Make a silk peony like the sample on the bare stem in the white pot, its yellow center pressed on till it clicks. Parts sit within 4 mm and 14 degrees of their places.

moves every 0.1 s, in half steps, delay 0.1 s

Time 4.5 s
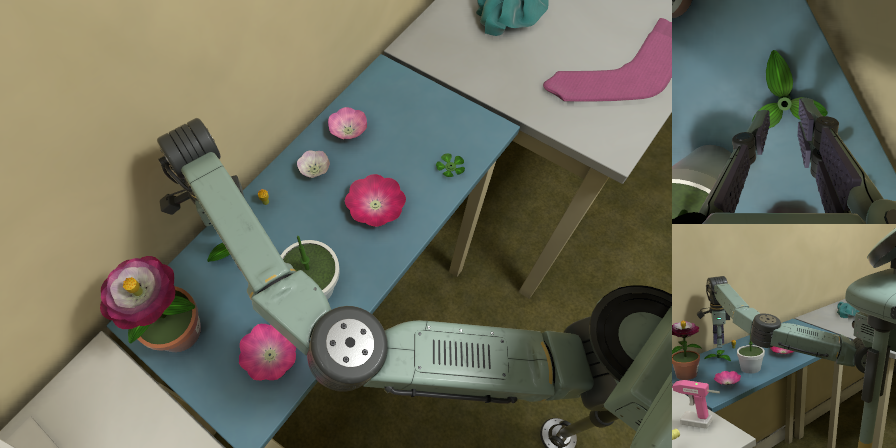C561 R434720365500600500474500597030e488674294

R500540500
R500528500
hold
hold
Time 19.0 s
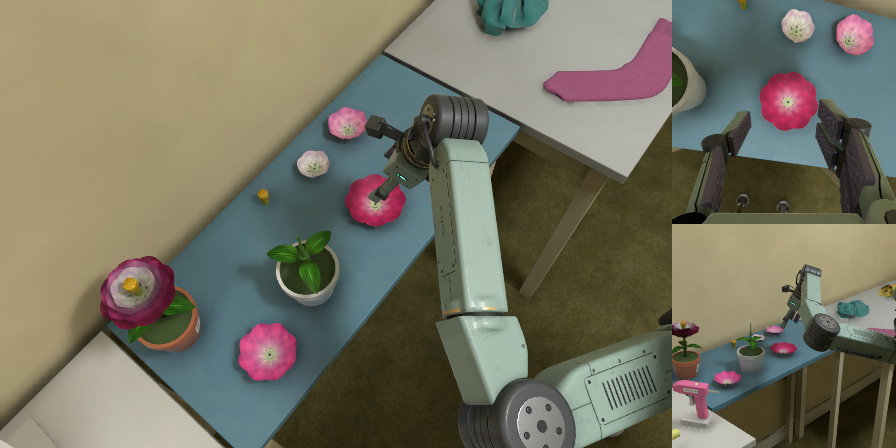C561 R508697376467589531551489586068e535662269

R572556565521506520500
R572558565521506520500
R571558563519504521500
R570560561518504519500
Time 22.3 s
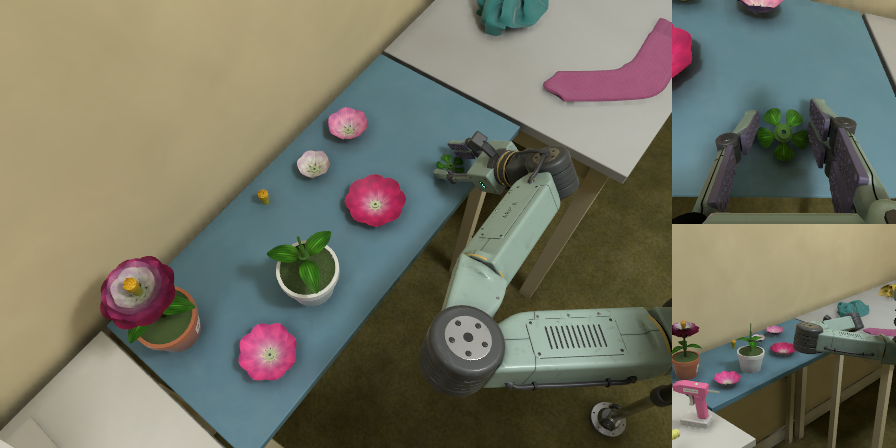C561 R539731405446563557561483577051e525678294

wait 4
R500494500
R500486500
R500484500
R500486500
R500492500
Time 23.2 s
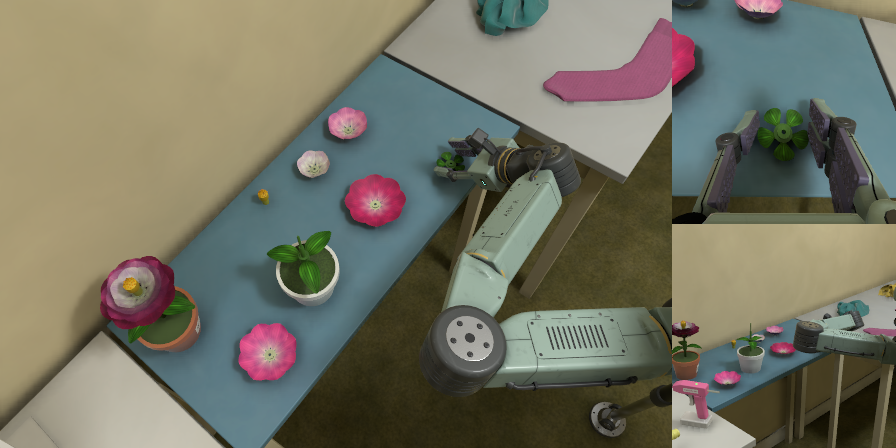C561 R539729405446563556561483577051e525677294

R500496500
hold
hold
R488480489500496500500
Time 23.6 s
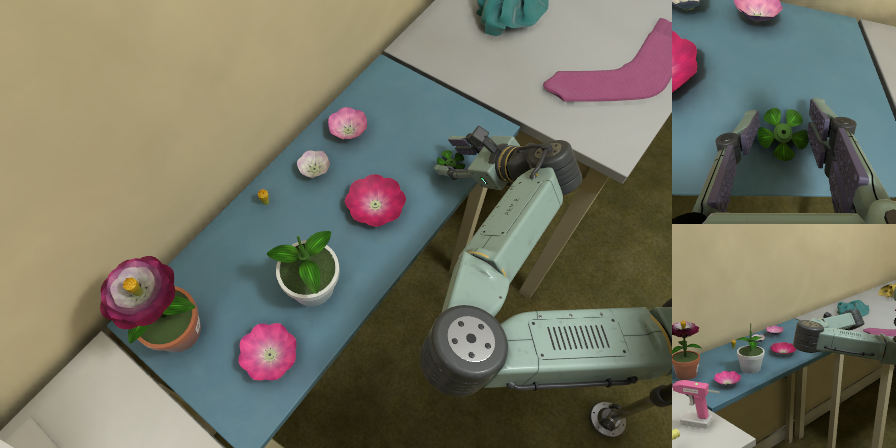C561 R539728405446563556561483577051e525676294

R472458476500492500500
R454440461500490500500e515464444
R440436451500488500500e521462428
R432434442500486500500e526468420
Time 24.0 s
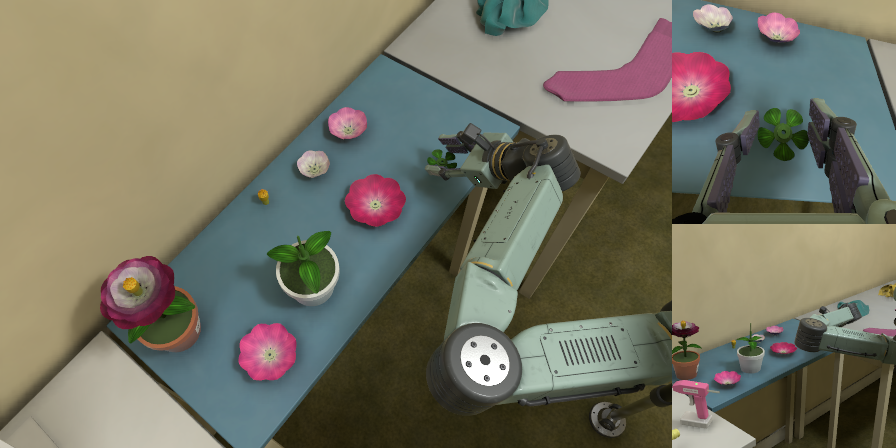C561 R532718398443563553557483581051e527672287

R431438440500484500500e527474426
R430440439500482500500e529478435
R427440438500482500500e530480441
R428442440500482500500e529482447
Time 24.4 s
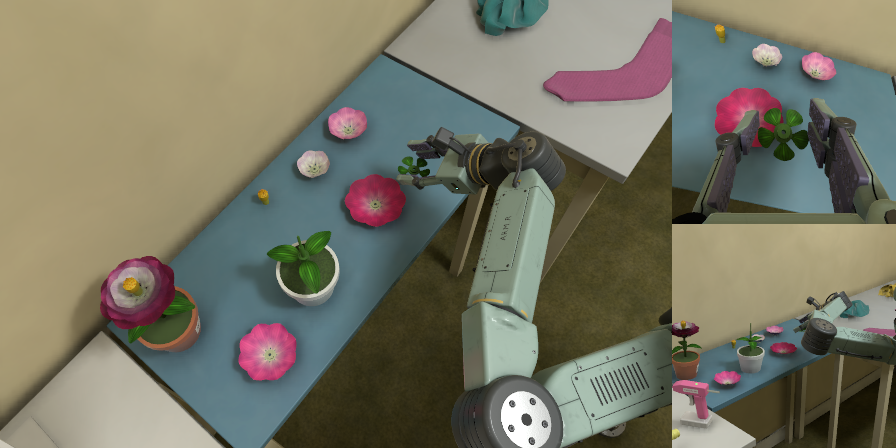C561 R518706387438563547548483586051e533666270

R426442437500482500500e530484451
R429444437499482503500
R427444438499482503500
R427446438500482500500
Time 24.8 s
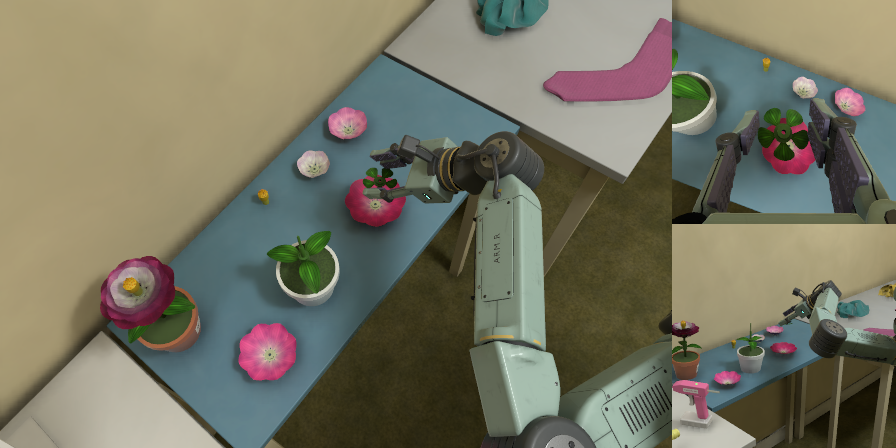C561 R501691371431563537534483592051e540662259

R426448437500482500500
R425450435500482500500
R424450433500484500500
R425454435499486503500
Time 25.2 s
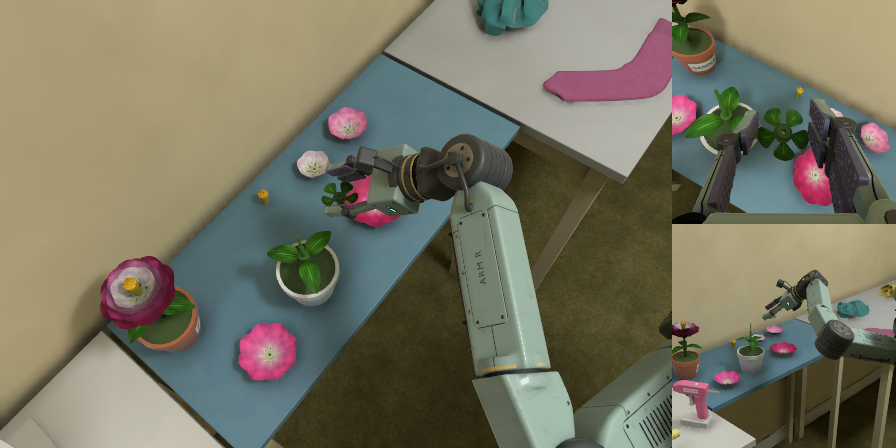C561 R484680357428563528522483596051e544660253

R429462437499486503500
R445482450500490500500
R463498467500494500500
R482504483
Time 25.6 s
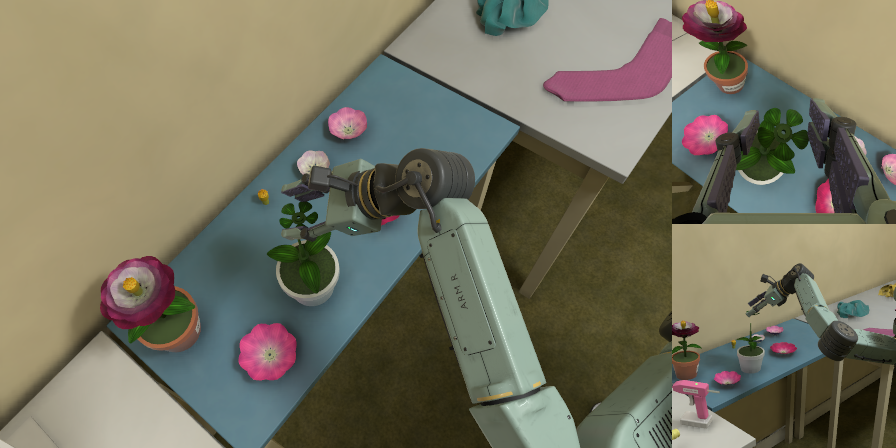C561 R470674345426563522514483598051e547660250

R494502494
hold
R500500500500498500500
hold
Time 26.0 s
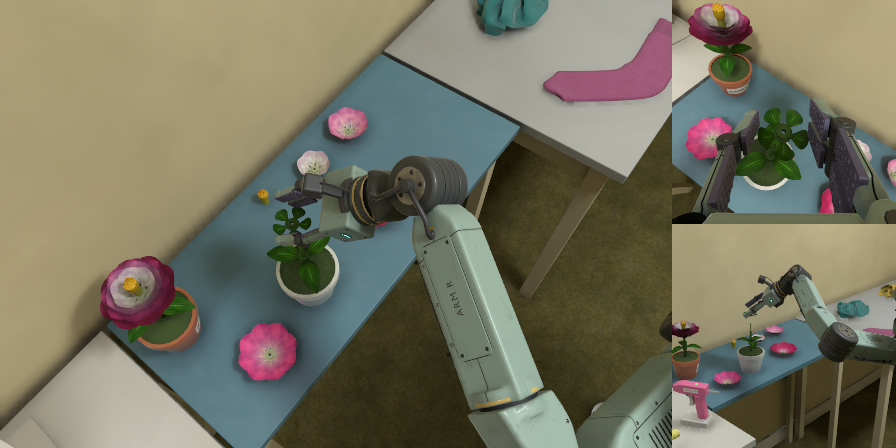C561 R469674343425563521513483598051e547661250

hold
R505516497
R507532493
R506530494
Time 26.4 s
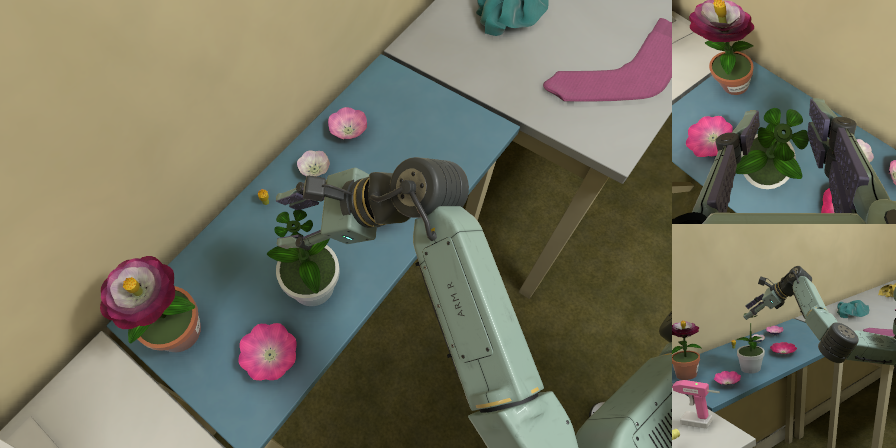C561 R470676343425563521512483598051e547661249

R503522498
R502516499
R502512499e504500495
R500510500
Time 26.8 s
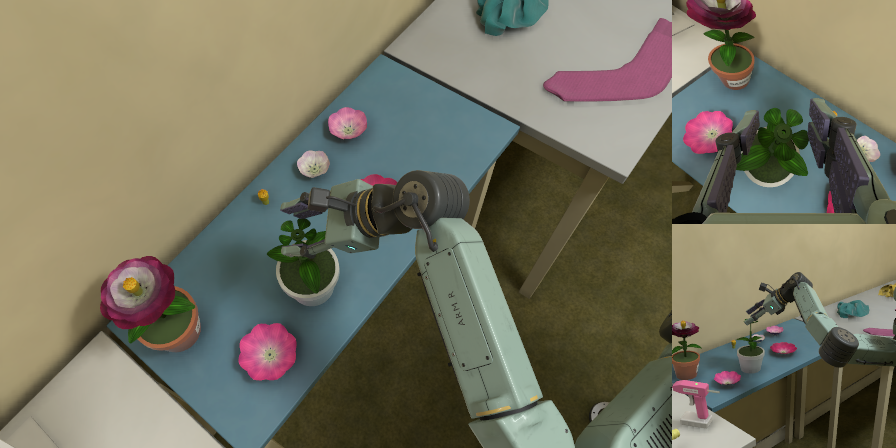C561 R470681342425563521513483598051e548664248

R500508500
R500506500
hold
hold
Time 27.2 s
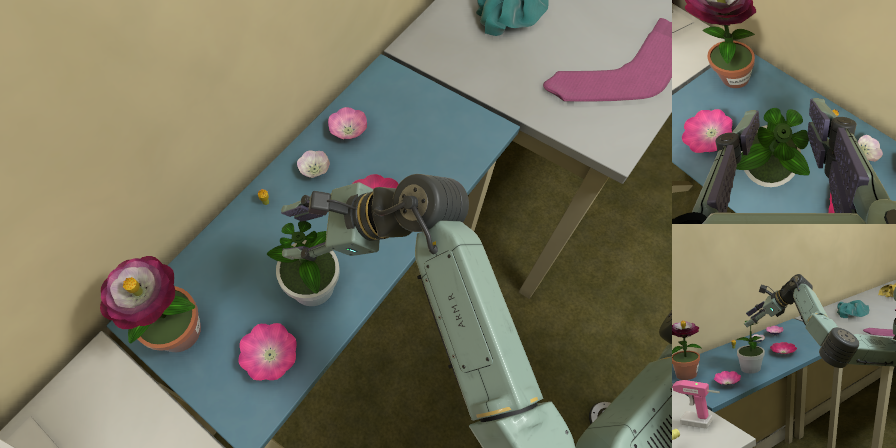C561 R470682342425563521512483598051e548664247

R500514500
R500526500
R500530500
R500528500500500500515
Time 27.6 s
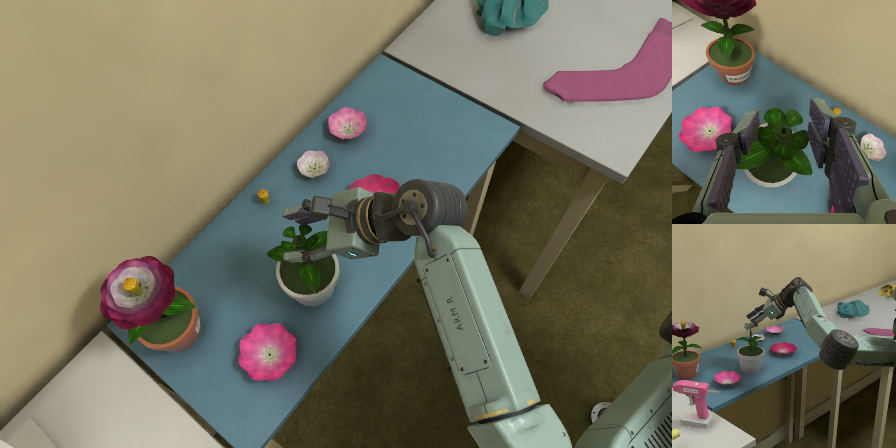C561 R470686342425563521512483598051e548665247

R500518500
hold
hold
hold
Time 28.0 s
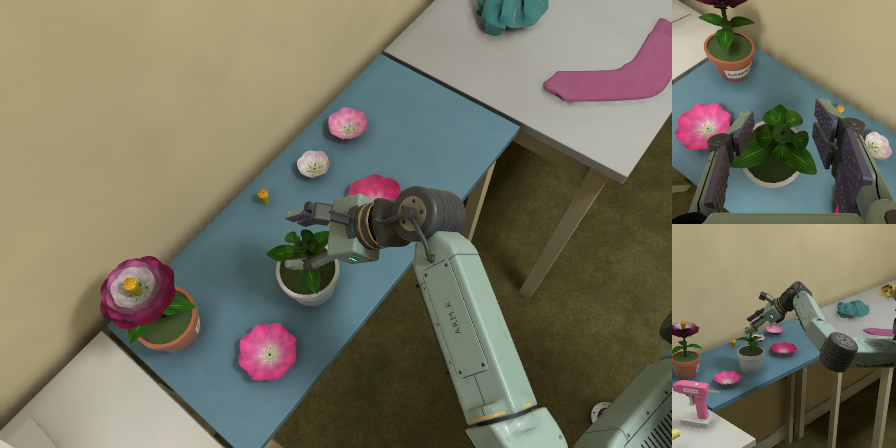C561 R470689342425563521512483598062e547667246

hold
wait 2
R500476500
R502456503
R517452518498504501500
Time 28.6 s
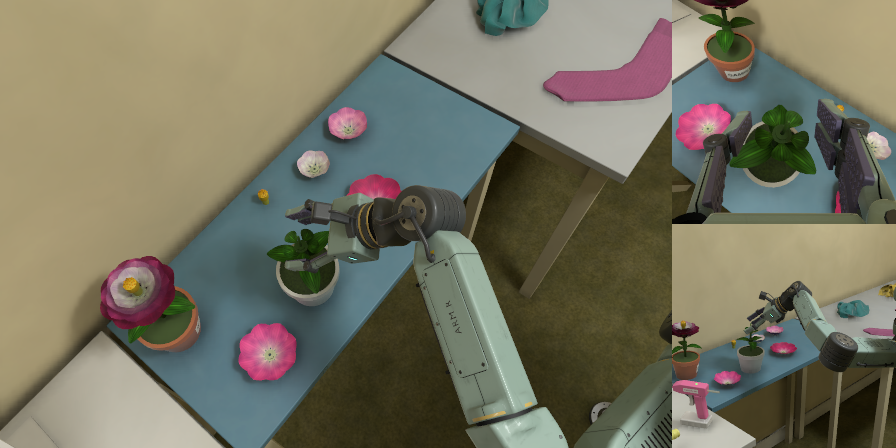C561 R470687342425563521512483598067e548667246

R531462535498508501540
R546492554498510501540
R557520567498512501540
R559540569497516502540
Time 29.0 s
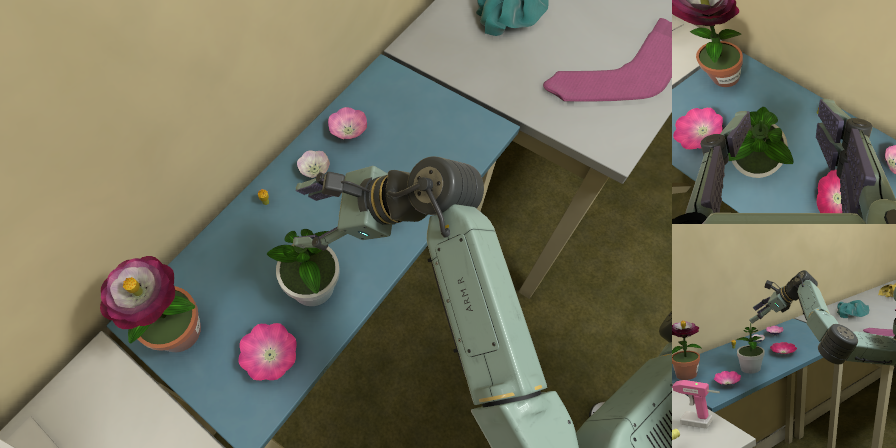C561 R477680349426563524518484597072e546662250

R557546567498518504540
R555550564498518504500e481508522
R554556562497518502500e479508526
R551562557498518501500e477520527
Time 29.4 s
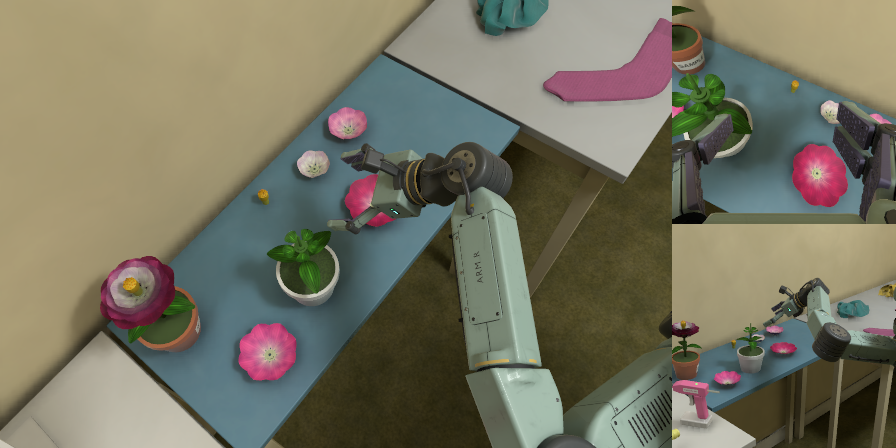C561 R489690364428561532530486594105e542663255

R546568554498518501500e476528526
R541574547497518502500e478530524
R538580542497518502500e480532523
R528584532498516501500
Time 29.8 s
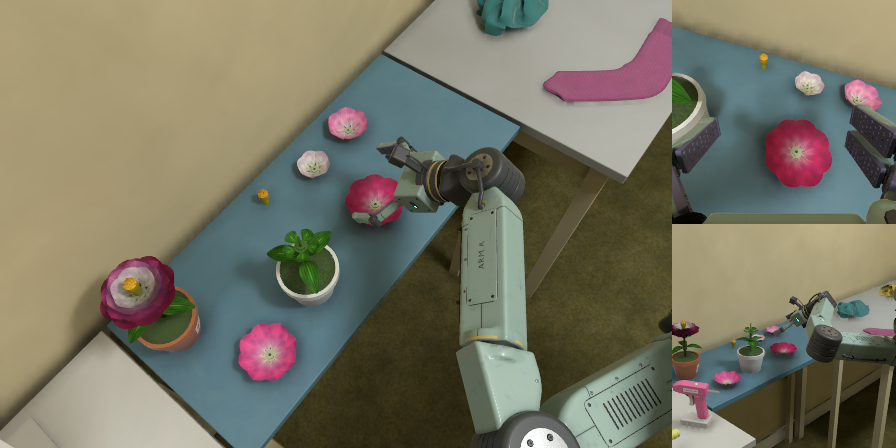C561 R500705376431561540543489590120e537668262

R520584523497514499500
R512570514498510501500
R506548506500506500500
R503524501
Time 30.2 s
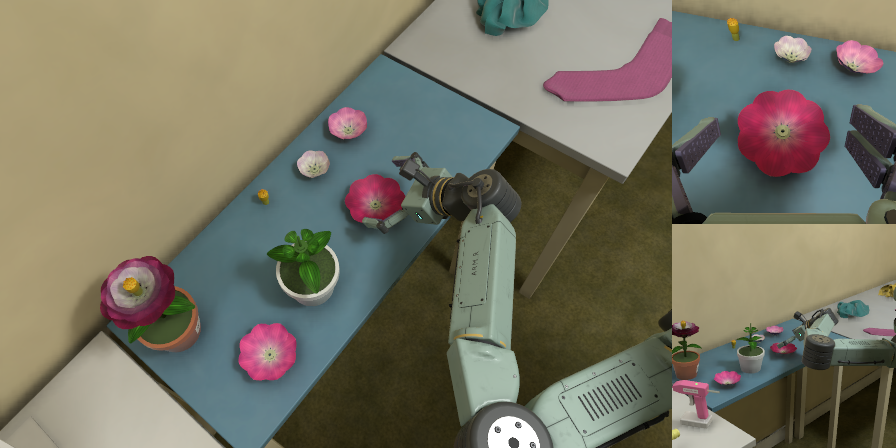C561 R504722382435561545551491585120e533678265

hold
R499500498
hold
hold
